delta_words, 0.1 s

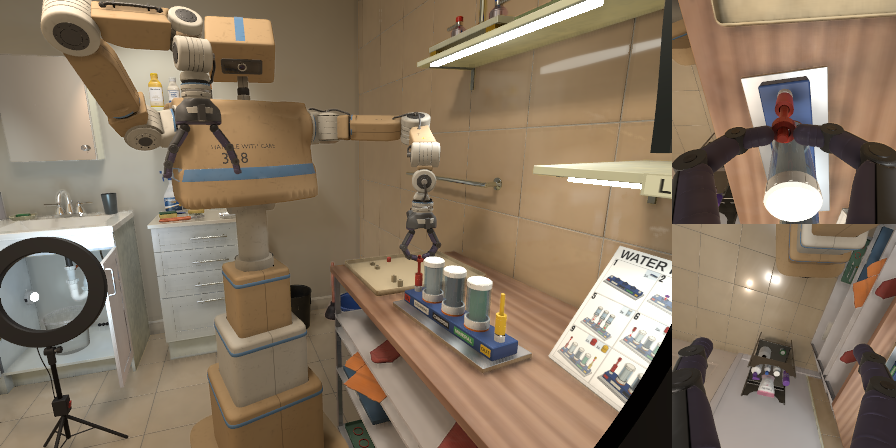R -292 51 805, 0 100 0, 86 0 51, 126, tips 0 -74 146, 0 74 147. L 240 343 1018, -2 100 -1, 96 2 29, 15, tips 0 16 130, 0 -16 130. Base. Camera 1286, 0 22 98, 100 2 0

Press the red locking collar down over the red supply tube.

R right 0i500500500 L down 19 near 1 tipaway 0 close 15t500496498i500508496
